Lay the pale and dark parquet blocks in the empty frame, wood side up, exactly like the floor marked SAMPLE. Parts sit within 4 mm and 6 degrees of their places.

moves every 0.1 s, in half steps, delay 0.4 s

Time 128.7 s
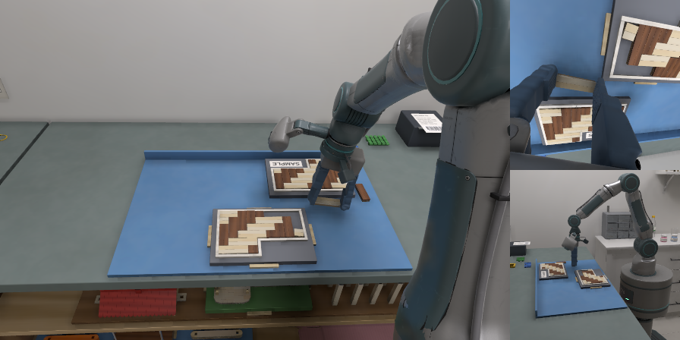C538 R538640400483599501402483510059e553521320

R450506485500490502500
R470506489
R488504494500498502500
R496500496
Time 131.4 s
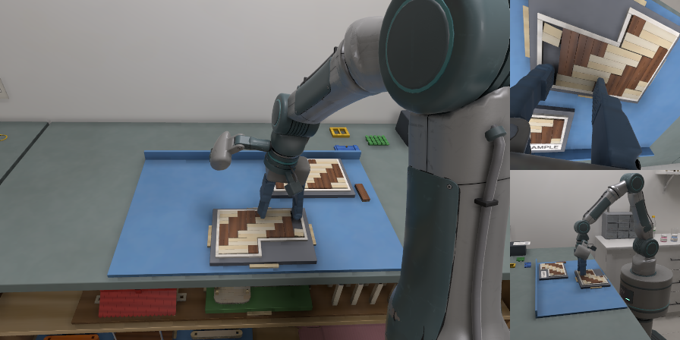C538 R513642392483599499402483494064e546521319

R594500526500434500500
R596500526500432498500
R596498526500432498500
R594498526500434498500
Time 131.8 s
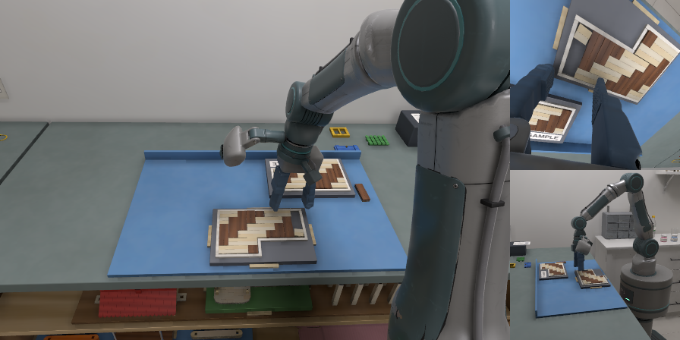C538 R524639396484599494407483468064e550522322

R594498526500434498500
R596498526500434498500
R596498526500434496500
R592500524502434496500
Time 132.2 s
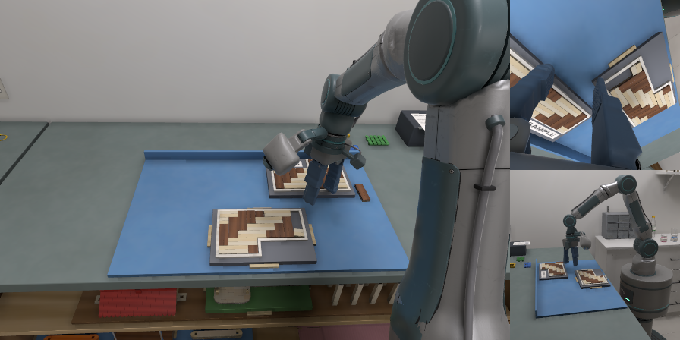C538 R545639402488598487434482427064e556525329

R582504521502442498500
R568510517500452498500
R548514513500466496500
R528514508500478496500
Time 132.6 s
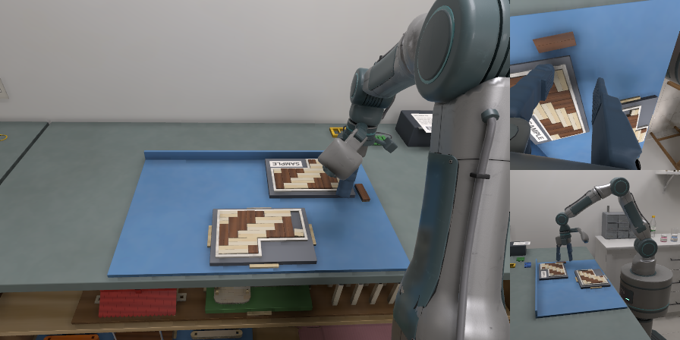C538 R565639407495598483476482405064e561529336

R512506502502490498500
hold
hold
R498498500
